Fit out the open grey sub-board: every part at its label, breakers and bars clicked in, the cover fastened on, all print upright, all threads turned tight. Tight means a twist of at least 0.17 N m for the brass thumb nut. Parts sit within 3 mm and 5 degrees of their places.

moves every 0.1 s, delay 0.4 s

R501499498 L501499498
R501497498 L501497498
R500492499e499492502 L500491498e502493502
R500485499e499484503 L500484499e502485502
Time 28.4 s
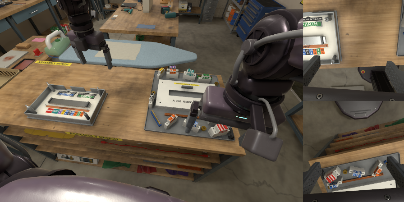C551 R536575281500600500404500528110e594491228 L444583362500600500596500472110e413504293 E516550

R500479498e499480502 L501478499e503480502
R501475498e499479499 L501474498e504478501
R501475498e499479499 L501474498e504478501
R501478498e499480501 L500478498e503480502
R501481499e499480502 L500481499e502481503
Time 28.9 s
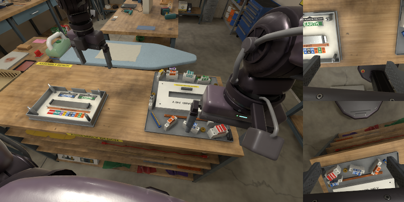C551 R536575281500600500404500528110e594492228 L444583362500600500596500472110e413504293 E516550

R500481499e499480503 L500481499e502481503
R500481499e500480503 L501481499e502481502
R501481498e500480502 L501480498e502481502
R501480498e499480501 L500479498e502480502
R501480498e499480501 L501479498e502481502
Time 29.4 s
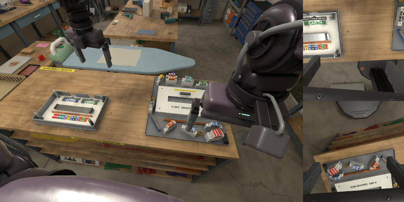C551 R536573281500600500404500528110e594491227 L444581362500600500596500472110e414504293 E516550

R500482498e499480503 L501481498e502482503
R500487499e500481505 L500486499e500483504
R501494499e500489504
hold
L501499498
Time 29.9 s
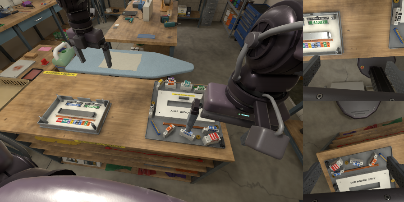C551 R536573281500600500404500528110e594491227 L445581362500600500596500472110e413504293 E516550

hold
hold
E499500
E484499
E455498
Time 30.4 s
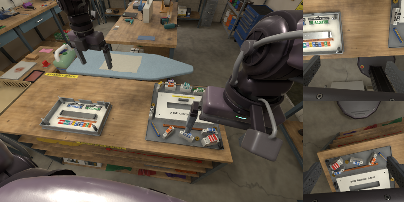C551 R536575281500600500404500528110e594491228 L444583362500600500596500472110e413504293 E516550

E422496
E397495
E391495
E404495
E434497
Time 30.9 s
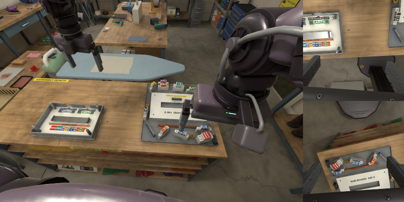C550 R530575285500600500401500517110e594491238 L430583355500600500598500482110e407504283 E509550

hold
hold
hold
hold
hold
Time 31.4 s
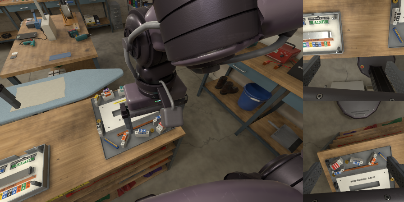C549 R500576293500600500405500468110e578491282 L379584307500600500595500531110e392504232 E481549

hold
R492510507500510500500e486505519 L501500496
R482522516500519500500e472508531 L500502492500499500500
R473532524500522500500 L496505488500498500500
R468536529500523500500 L494507482500497500500
R466538530501523500500 L494509475500496500500
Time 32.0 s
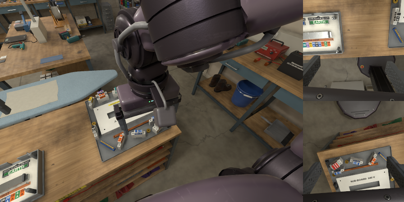C549 R496577294500600500404500471110e574492288 L376584303500600500594500534110e391504229 E479549

R466539529501523501500 L494510471500496500500e495501477
R468539529501523501500 L495510467500495500500e499499476
R469538530501522501500 L497511466500495501500e499500475
R468538531501522501500 L498512466500494500500e497505474
R467538531501523501500 L499512467500494500500e499505475
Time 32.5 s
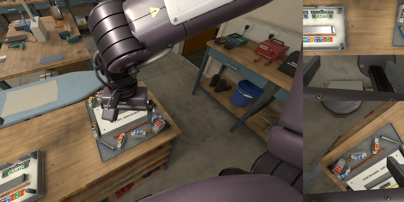C549 R481595308501600499400501510110e556497300 L374588294500600500592500539110e389506221 E479549

R467539531501523501500 L500512469500495500500e502502478
R469537529501522501500 L500511472499496500500e501503481
R474531525501522501500 L502509476499496500500e502501485
R479525521501523501500 L503507480500497500500e505497489
R485517515501523501500 L503503486500498500500
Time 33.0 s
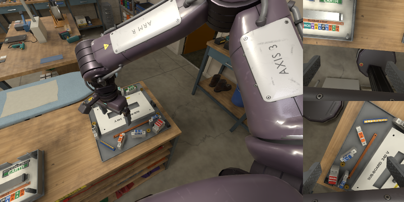C549 R461619327501600500416501555110e529516312 L371596275500600501587500549110e388508202 E479549

R491511509500521501500 L503501491
R497505505500513501500
R500501501 L502500498
hold
hold
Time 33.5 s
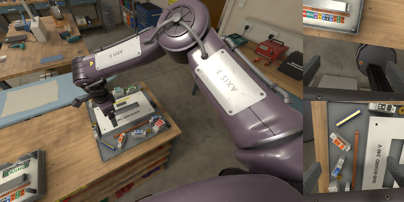C549 R450632337500600500443500582110e517529314 L372600266501600500585499553110e390508195 E479549

hold
hold
R502498499 L502498499
R503498499 L503497498
L503498498
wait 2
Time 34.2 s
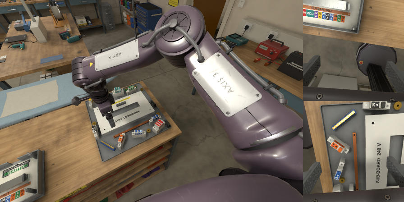C549 R449633338500600500450500586110e516532314 L372600265501600500585500553110e389509194 E479549

R509491503500500500460
R519483509500501500460
R531485517500501500460
R541495522
R540509522 L503498499500499501500
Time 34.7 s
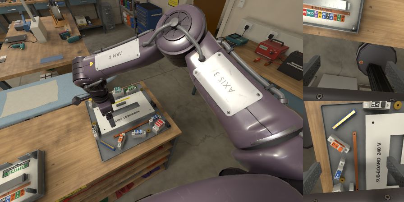C549 R450633338500600500450500586110e516531314 L372600265501600500585500553110e389509194 E479549

R533524518500501500460e518518513
R523538513500501500460e509529513 L500500499500500500500
R515545508500500500467e504537512
R508542504501500500500e498535508
R505534501501501500500e497531505
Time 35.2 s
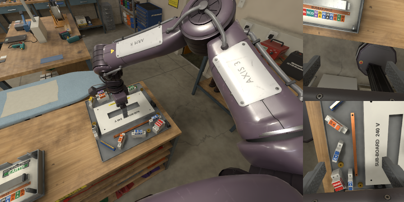C549 R466629347500600500450500587087e530527319 L372599265500600500584500554110e389509194 E479549

R503524499e498524503
R503516499500501500500e496517501
R502508500
hold
hold
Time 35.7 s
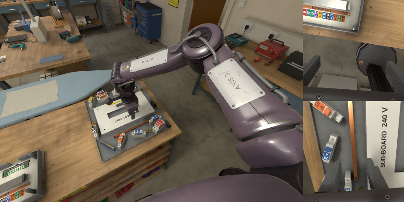C549 R473651351500600500451500587040e533544324 L372600265500600500584500554110e390509194 E479549

hold
R501515498500500500486
R502532498
R501540499500500501500e490532498
R501542500e492537496
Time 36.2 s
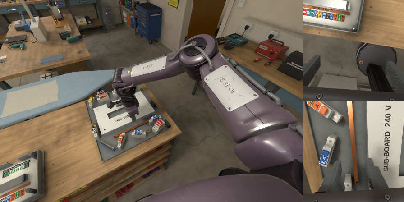C549 R473656352500600500452500588040e533548324 L372600265500600500584500554110e389509194 E479549

R501539499e489534494
R501532499e490529492
R501523499e493523493
R502514499501500500500e495517495
R502506499
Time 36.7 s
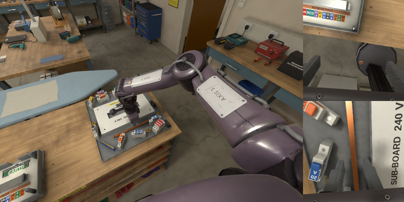C549 R473672352500600499452500588026e529560323 L372599265500600500584500554110e389509194 E479549

hold
hold
R501499499500500500474
hold
hold
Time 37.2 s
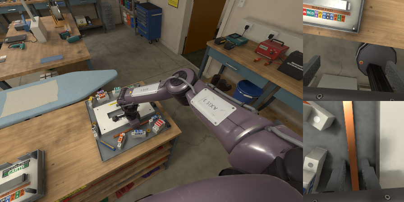C549 R473684351500600500452500588026e527571321 L372599265500600500584500554110e390509194 E479549

R502499499
hold
hold
hold
hold
R502485499
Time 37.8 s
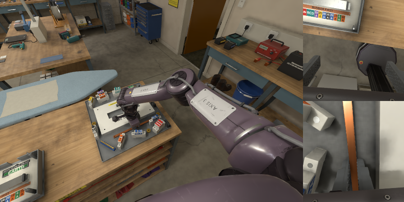C549 R473684351500600500452500588011e527571321 L372599265500600500584500554110e390509194 E479549

R502470499
R501458500
R501454498
R501457499
R501467499
R502481499
hold
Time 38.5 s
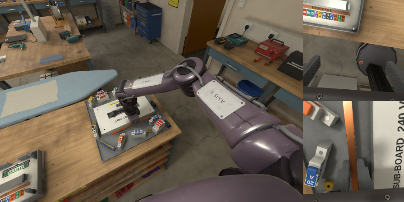C549 R473671351500600501452499588011e531563323 L372599265500600500584500554110e389509193 E479549

hold
hold
hold
hold
B500502503
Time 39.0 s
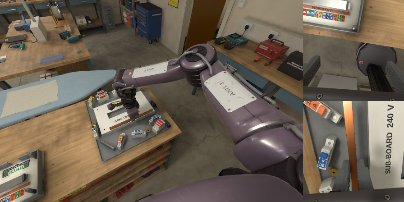C549 R473659351500600500452500588011e534554325 L372599265500600500584500554110e389509194 E479549

B502507511
B504515522
B505523534
B506530545
B507536554
B508541561
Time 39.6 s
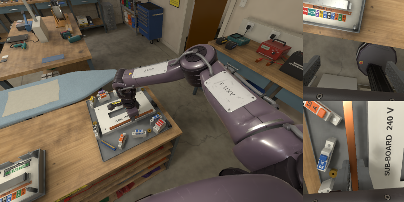C549 R473659351500600500452500588011e533554325 L371599265500600500584500554110e388509193 E479549

B508545568
B508547573
B508549575
B508550576
B509550575
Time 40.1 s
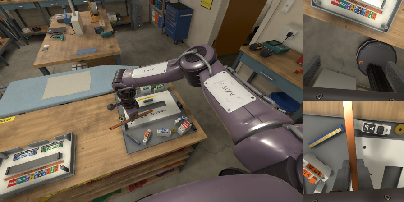C549 R473659351500600500452500588011e534554324 L372599264500600500584500554110e389509193 E479549

B509548572
L503498499 B508545567
B507540561
B506534553
B506528543
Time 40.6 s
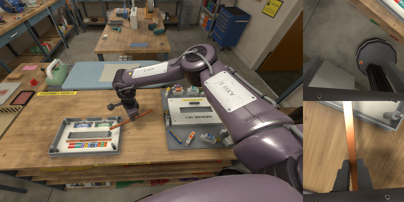C549 R473659351500600500452500588011e535554325 L372600264500600500584500554110e390509193 E479549

B505522533
B503515522
B501507511
hold
R503498499500500501500
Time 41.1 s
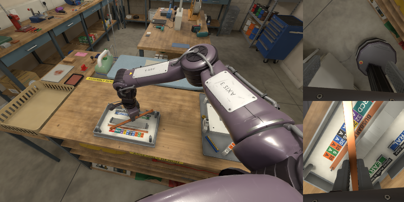C549 R474659351500600500452500588011e536554326 L373599265501600500584500554110e391509194 E479549

hold
hold
hold
hold
hold
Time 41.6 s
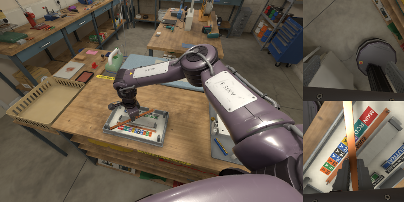C549 R474659351500600500452500588011e535554325 L373599265500600500584500554110e390508194 E479549

hold
hold
R503494500500521500500
R504490501500542500500
R506493502500548500500
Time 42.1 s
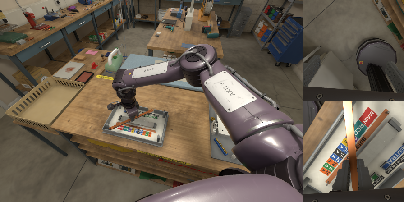C549 R473659351500600500452500588011e535554325 L372600265501600500584500554110e390509194 E479549

R508497504500545500500
R506499502500528500500
R504499500
R502499499
hold
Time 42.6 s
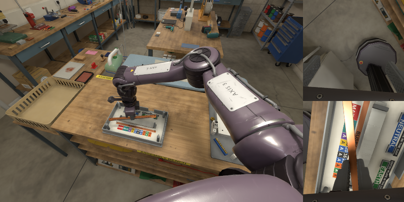C549 R474657352500600500501500600011e537557326 L372599265500600500584500554110e389509194 E479549

R501500499500500500500
R501510498
R502522498
R502528498
R501528499
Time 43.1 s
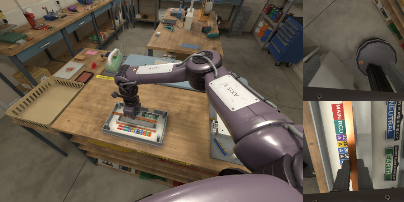C549 R475657353500600500525500597011e539559326 L372599265500600500584500554110e389509194 E479549

R501522499
R502515499
R501507499
hold
hold
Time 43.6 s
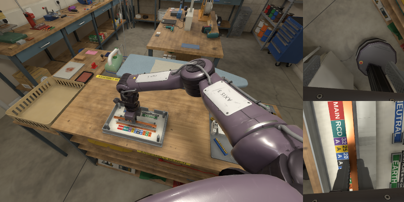C549 R475669353500600500525500597011e535565324 L372599265500600500584500554110e389509194 E479549

hold
R503503499
R504508498
R503509498
R501507500
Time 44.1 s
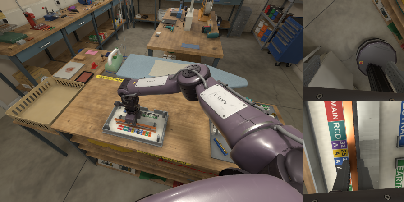C549 R475674353500600500525500597011e534568324 L372599265500600500584500554110e389509194 E479549

R500504499
R500500499
R500499499
R500499500
R501499499
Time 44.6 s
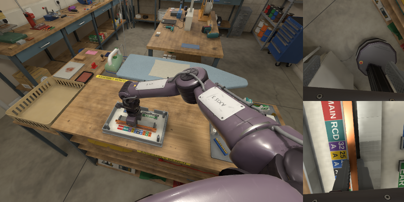C549 R476678353500600500525500597011e533570323 L372599265500600500584500554110e389509194 E479549

R502499498
hold
hold
hold
R502499499500500500510
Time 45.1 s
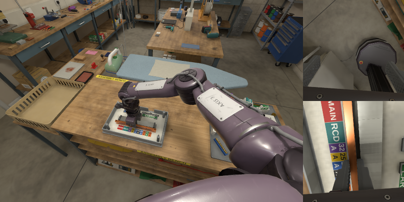C549 R475679352500600500525500597011e532571323 L372599265500600500584500554110e389509194 E479549

R502499500500500500506
hold
hold
hold
hold
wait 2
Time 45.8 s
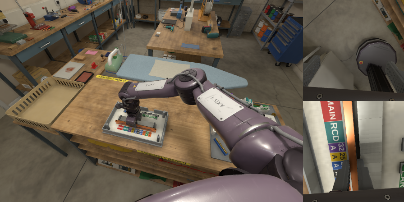C549 R476679353500600500525500597014e533571323 L372599265500600500584500554110e389509194 E479549

R501481499
R501463498
R502457499
R503462498
R502477499
R501492499
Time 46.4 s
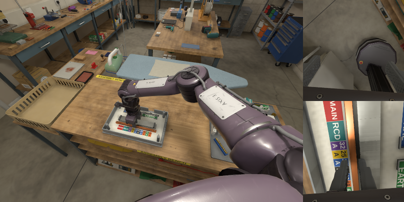C549 R475673353500600500525500597017e534569323 L372599265500600500584500554110e390509194 E479549

hold
hold
R502500499
hold
hold
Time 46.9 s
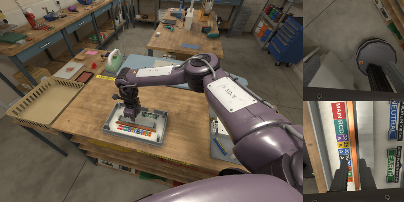C549 R475660353500600500525500597017e538561326 L372599265500600500584500554110e389509194 E479549

R502500499
hold
hold
hold
B500498497
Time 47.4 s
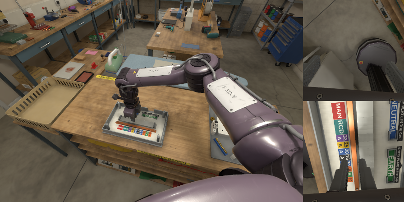C549 R476660352500600500525500597017e538561326 L372599265500600500584500554110e389509194 E479549

B498492489
B495484477
B493475465
B491468454
B489461445
B486456437
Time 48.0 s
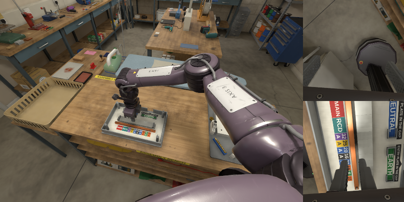C549 R476661353501600500525500597017e540561326 L372600265501600500584499554110e391509194 E479549

B485452431
B484450427
B483449425
B483449425
B484450427
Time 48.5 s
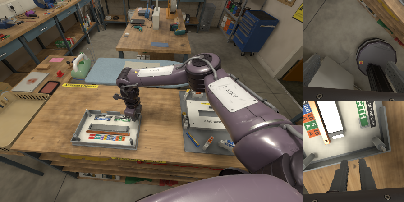C549 R477661352500600500525500597017e540561325 L373599265500600500584500554110e390508193 E479549

B485453431
L500500498 B486457437
B488462444
B491468454
B493475465
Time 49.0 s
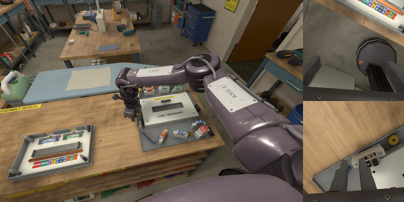C549 R475660352500600500525500597017e543561324 L372599264500600500584500554110e391509196 E479549

B495483476
B498492488
hold
hold
hold
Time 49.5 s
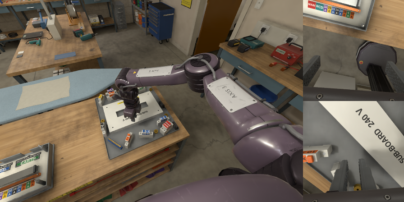C549 R475660352500600500525500597017e536561325 L371599265500600500584500554110e388509193 E479549

hold
hold
hold
hold
hold
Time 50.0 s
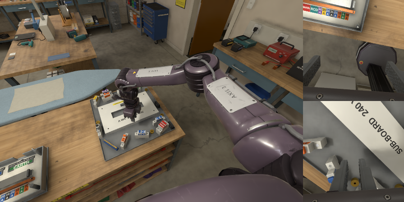C549 R476661352500600500525500597017e539561326 L372600265501600500584500554110e390509194 E479549

hold
R502497499500501500540
R510487499500506500540
R521477499500511500540
R539479497500514500540
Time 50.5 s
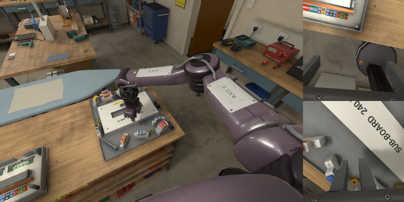C549 R475660352500600500525500597017e538561326 L372599265500600500584500554110e389509194 E479549

R554486497500514500540e549485502 Le499499504
R561494496500514500528e552487498
R559500496500514500500e550496494
R550506496500514500500e541501492
R538510497500514500500
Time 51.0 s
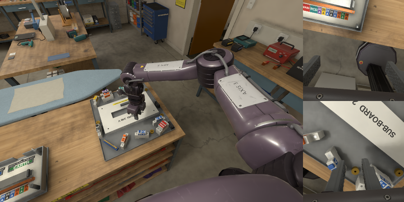C549 R485653352500600500539500592034e550557327 L372600265500600500584500554110e390509194 E479549

R525513498499514500500
R513513498499513500500
R505507499500508500500
hold
hold
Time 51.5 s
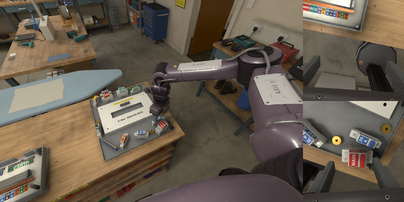C549 R512655350500600501562500578062e574555323 L371600265500600500584500554110e389509194 E479549

hold
hold
hold
hold
R500499500
hold
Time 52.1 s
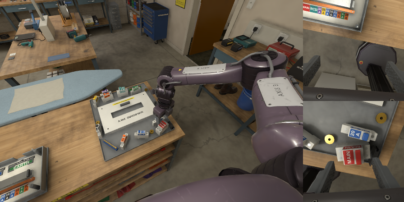C549 R516658350500600500572500570062e577557323 L372600265500600500584500554110e389509194 E479549

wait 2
R503514497501499500500
R504528494
R504531495500499500500
R501527498
R501521499
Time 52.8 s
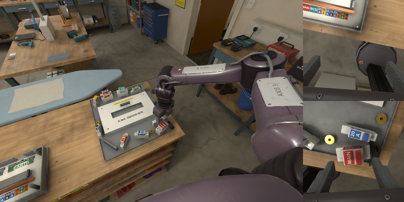C549 R516658350500600500572500570062e577557323 L372600265500600500584500554110e389509194 E479549

R501513499
R501506499
hold
hold
R501499499500500500460
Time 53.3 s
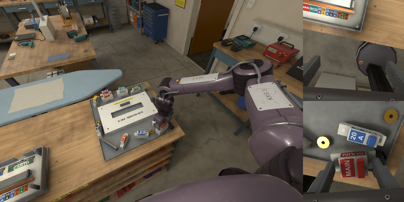C549 R516673349500600500571500571062e574564323 L372600265500600500584500554110e389509194 E479549

R501499500500500500460
R501499500500500500460
hold
hold
R501499499500500500460
R501499499500500500490
